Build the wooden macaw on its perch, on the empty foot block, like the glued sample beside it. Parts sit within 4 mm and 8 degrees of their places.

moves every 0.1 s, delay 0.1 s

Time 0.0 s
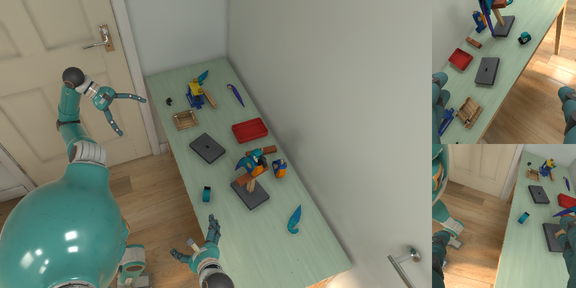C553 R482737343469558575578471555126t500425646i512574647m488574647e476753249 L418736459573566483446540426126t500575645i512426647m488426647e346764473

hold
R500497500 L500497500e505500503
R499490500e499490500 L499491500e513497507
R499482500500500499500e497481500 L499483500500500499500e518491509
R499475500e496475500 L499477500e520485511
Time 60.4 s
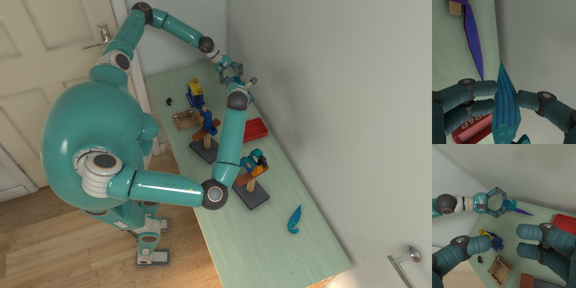C553 R520725486508553584570558457026t500478629i512521630m488521630e496723371 L524778551562578487578442523020t500521630i512486630m488483630e421702574

R501504505 L508479463480487496500
L506477462478487497500t500481487i500514492m500514494
R500500500 L503475460476487499500e501500500
L500474460475487501500e503498499
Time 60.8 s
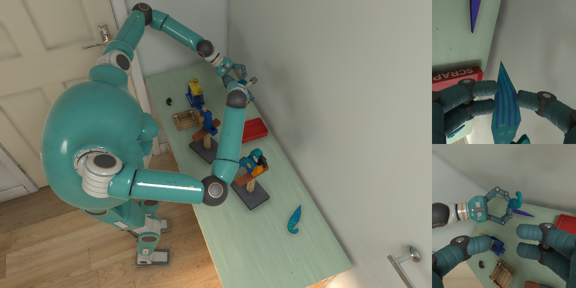C553 R520727490509553584568558456026t500478629i512521630m488521630e496724374 L528768535570568479566449554019t500521630i512486630m488483631e421703574

L498472460475487503500
L496470460476488505500
L492471460476489507500
L490470460476489508500
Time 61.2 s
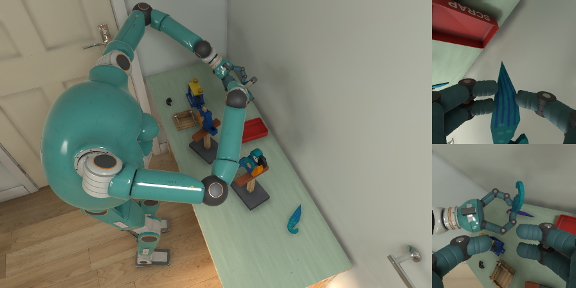C553 R520727490509553584568558456026t500478629i512521630m488521630e497724374 L527756517572562468555477580019t500521630i512486630m488483631e422703574

L487468460476490509500
L485468461477490510500
L485473468481492510500e505494498
L488480476486494508500e504494499
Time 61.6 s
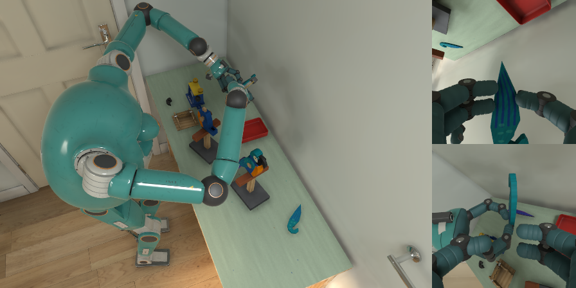C553 R520727490509553584568558456026t500478629i512521630m488521630e497724374 L521742500569559458542515590019t500521630i512486630m488483631e423702573

L493489487492497504500
L498498496497499502500
L500499500
hold
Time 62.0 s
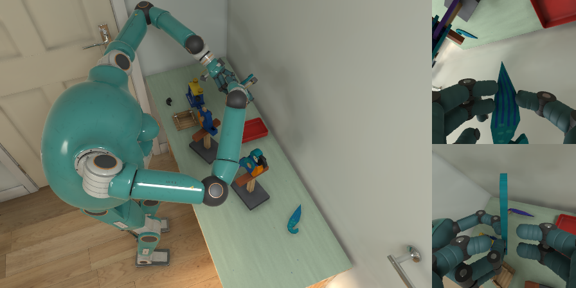C553 R520727490509553584568558456026t500478629i512521630m488521630e497724374 L517736493566559454535530589019t500521630i512486630m488483631e425701573

hold
R502503505500502501500
R503506511500503502500t500505500i500496500m500496500e500498508
R503507513500503501500t500503499i500499499m500499499
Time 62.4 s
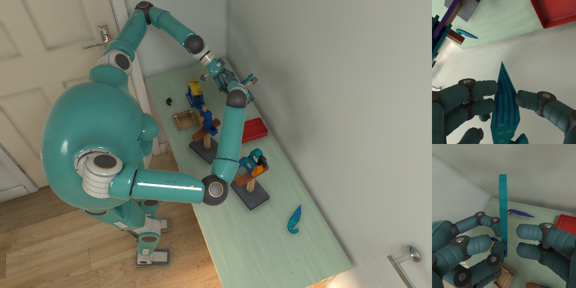C553 R521728491510553584567559455026t500478629i512521631m488521631e497725375 L517736493566559454535530589019t500521630i512486630m488483631e425701573

R503506511500503500500t500506498i500497499m500497499
R502506508t500504500i500495500m500495500
R501503506i500496501m500496501
Rt500502501i500496501m500496501
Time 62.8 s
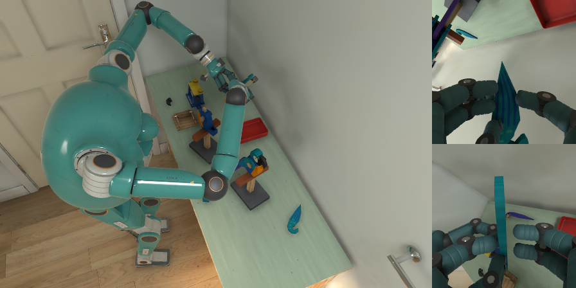C553 R522731496512553584565560453015t500484629i512516630m488516630e496724378 L517736493566559454535530589019t500521630i512486630m488483631e425701573

R500500501t500502500i500495500m500495500
Rt500503500i500495500m500495500
Rt500503500i500495500m500495500
Rt500503500i500495500m500495500
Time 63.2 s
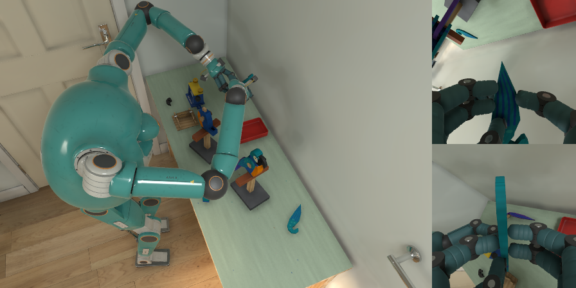C553 R522731496512553584565559453007t500487629i512511631m488511631e496725379 L517736493566559454535530589019t500521630i512486630m488483631e425701573

R500500500500500501500t500499500i500499500m500499500
Rt500503498i500497498m500497498
Rt500507495i500495496m500494496
Rt500509494i500493495m500493495 Lt500485491i500510495m500511496
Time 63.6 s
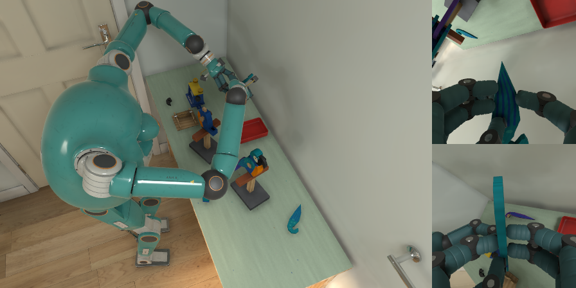C553 R522731496512553584565560453005t500488629i512509631m488510631e496725379 L517736493566559454535530589019t500521630i512486630m488483631e424701573

L500500500t500495497i500504498m500504498
Rt500509495i500492496m500492496 Lt500501500i500499500m500499500
Lt500503500i500498500m500498500
L500500500t500504500i500496500m500497500
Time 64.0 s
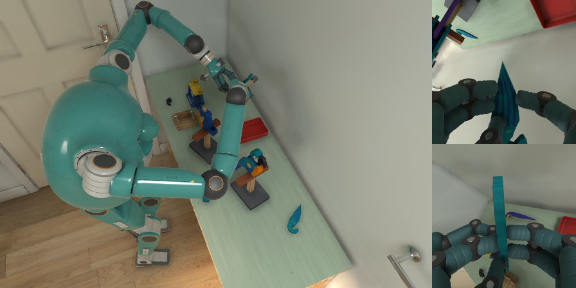C553 R522731496512553584565560453003t500489628i512509630m488509630e496725379 L517736493566559454535530589020t500521630i512486630m488482631e424700573

Lt500505500i500495500m500496500
Lt500503500i500493500m500495500
L500499500t500501500
L497496502i500496500m500498499
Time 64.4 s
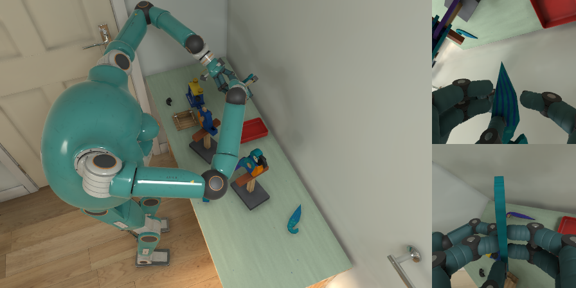C553 R522731496511553584565560453003t500489628i512509630m488509630e496725379 L517736493566559454535530589030t500526630i512479631m488478631e424700573

L492493506t500499499
L485487510503502500500t500499500
R500500499500500499500 L480481514508504500500t500499500
R497503494498496496500 L481477519515507500500
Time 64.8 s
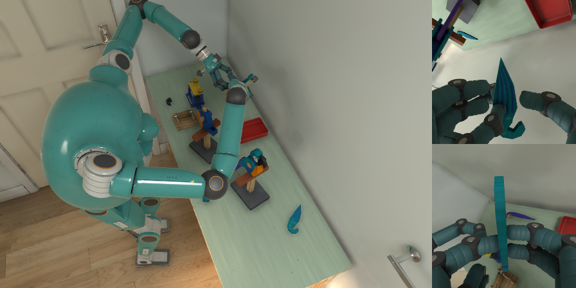C553 R522731496512553584565560453003t500489628i512509630m488509630e496725379 L512732497565561455537527589031t500525630i512477631m488477630e419695573

R493508488496491493500 L485476523520509500500
R490512484495485490500 L492476528521505501500
R488514481494481487500 L501476532518499501500
R489514481494478486500 L513480531509491502500
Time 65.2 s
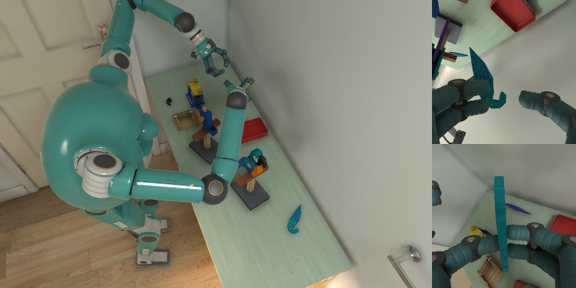C553 R518735489503558581582545464003t500489628i512509630m488509630e496725374 L508720510562573471544498590031t500525630i512477631m488477630e411682572

R490512483494477486500 L523485528499482504500
R491511485495476487500 L532490524493480504500
R491511486496476488500 L537492519491482503500
R491511487497475489500 L536493515494488502500
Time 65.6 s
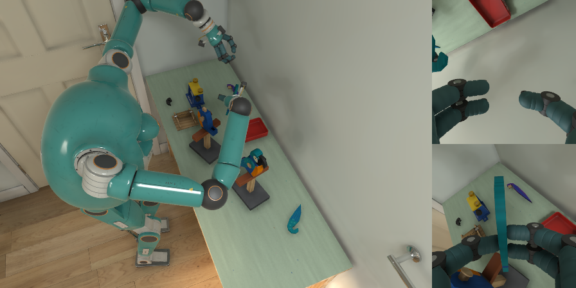C553 R513740483490564576596528490003t500489628i512509630m488509630e496725371 L518715520564575482522505597031t500525630i512477631m488477630e419688572

R491510487498475489500 L532492512498495501500
R491510488499475490500 L520494508
R490511488499474491500
R489511488500474491500
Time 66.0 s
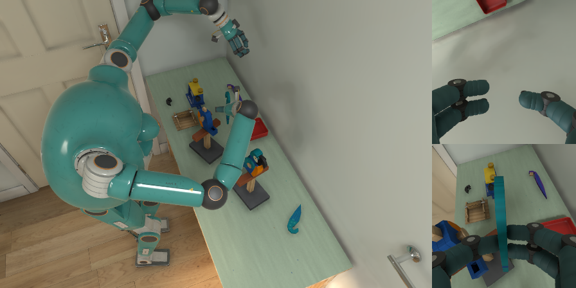C553 R509745477473569567596512526003t500489628i512509630m488509630e496726372 L530713524563576484515509598031t500525630i512477631m488477630e432694570

R489511489500474492500
R488513491500475493500
R486514493501477494500
R487512496501486497500
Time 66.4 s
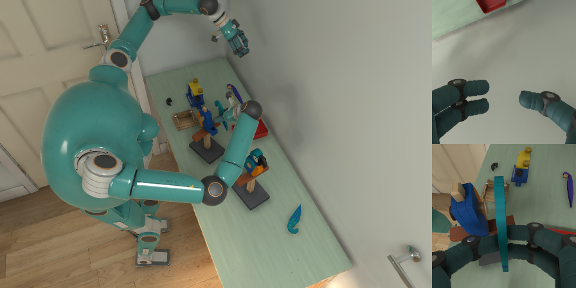C553 R503750472457572554580501561003t500489628i512509630m488509630e496727375 L530713524564576484515509599031t500525630i512477631m488477630e432694570

R489509499500495499500 L500500500
R493505501
hold
hold
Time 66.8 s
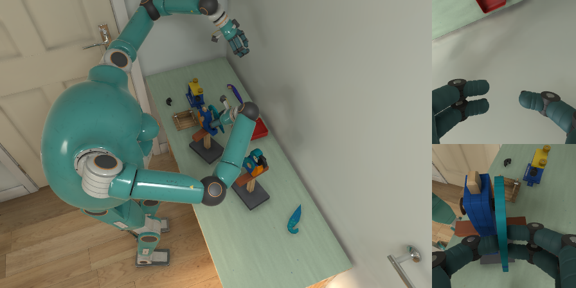C553 R499754472454573551574500567003t500489628i512509630m488509630e495729376 L530713524564575484515509599031t500525630i512477631m488477630e431694570

hold
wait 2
R499500499501498499500
R498500498501497499500
R497500498501497499500
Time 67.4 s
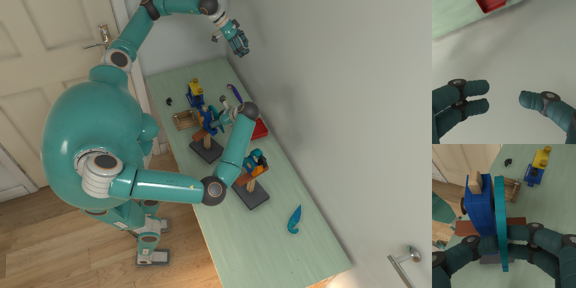C553 R499754471454573551573498569003t500489628i512509630m488509630e495729376 L530713524564575484515509599031t500525630i512477631m488477630e432694570

R497500499501498499500
R497502501
R497503502
R497503503
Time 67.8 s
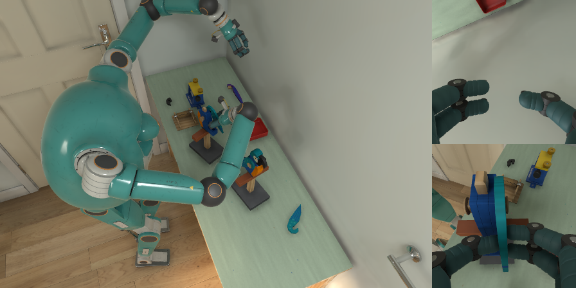C553 R498754471454573550571497570003t500489628i512509630m488509630e495730376 L530713524564575484515509599031t500525630i512477631m488477630e432694570

R497503503
R496504502499501501500e501499499
R497505502499502501500 Le499497500
R499504501
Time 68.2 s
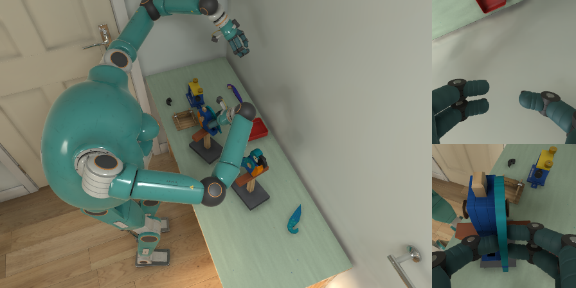C553 R496756472453573550572498569003t500489628i512509630m488509630e495730376 L530713524564576484515509599031t500525630i512477631m488477630e432694570

R499504500
R500505500
R500505500
R500505500499501501500
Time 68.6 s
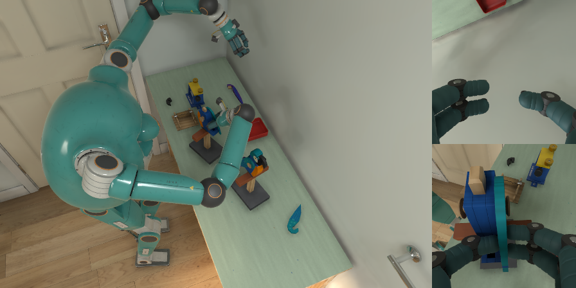C553 R496758473454573550572498569003t500489628i512509630m488509630e495731376 L530713524564575484515509599031t500525630i512477631m488477630e431693570

R500505500
R500505500
R500504500
R500502500
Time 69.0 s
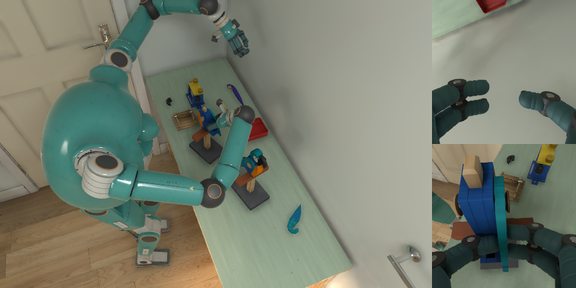C553 R496760473453573550573500568003t500489628i512509630m488509630e494732376 L530713524564575484515509599031t500525630i512477631m488477630e431693570

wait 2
Rt500505497i500495498m500495497
Rt500501500i500499500m500499500
Rt500499500i500501500m500501500
Rt500498500i500503500m500502500
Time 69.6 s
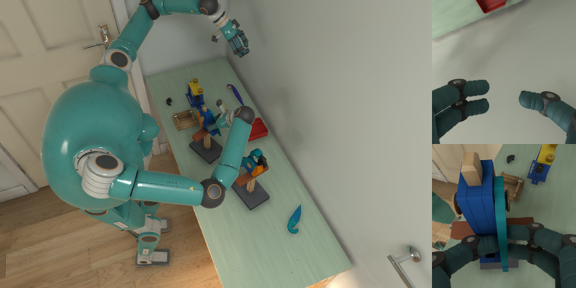C553 R496760473453573550573500568004t500488629i512509630m488509630e494732376 L530713524564575484515509599031t500525630i512477631m488477630e431693570

Rt500497499i500504499m500504499
R499500501t500494500i500506500m500507500
hold
R500500500t500497501
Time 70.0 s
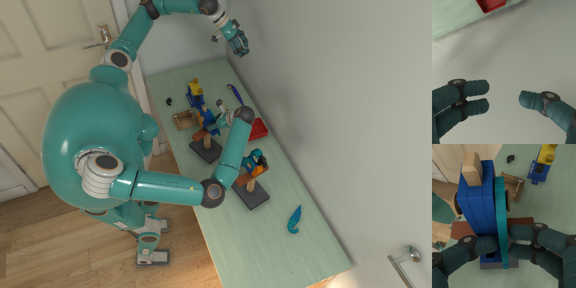C553 R496760473453573550573500568012t500485628i512513630m488514630e494732376 L530713524564575484515509599031t500525630i512477631m488477630e431693570

Ri500502500
hold
hold
hold
R503495497 L498514503506502500500t500507500i500493500m500493500
